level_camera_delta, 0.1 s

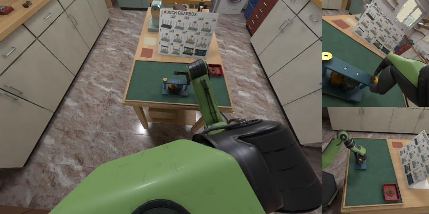R 169 512 440, 7 100 2, 24 -4 97, 16, tips 14 25 124, 15 70 125, 7 43 69, -10 40 61. Base. Camera 639, 0 89 45, 100 0 0

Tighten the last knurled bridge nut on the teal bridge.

R498500500495453470499t501501500i500498500m499500504r500500504 B500500500
